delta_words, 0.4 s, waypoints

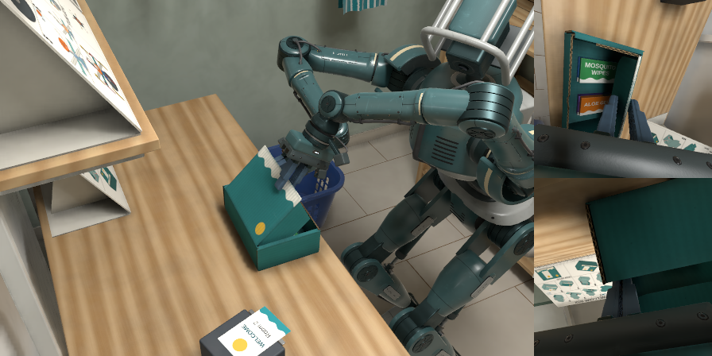R -24 891 1094, -88 29 -37, 39 1 -92, 2. L 27 823 967, -52 82 -24, -76 -57 -30, 18. Base. Camera 1840, -1 64 77, 100 2 0

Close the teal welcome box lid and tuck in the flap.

R up 1 tipaway 0 close 2 L down 8 near 2 tipnear 1 open 9 B500500500
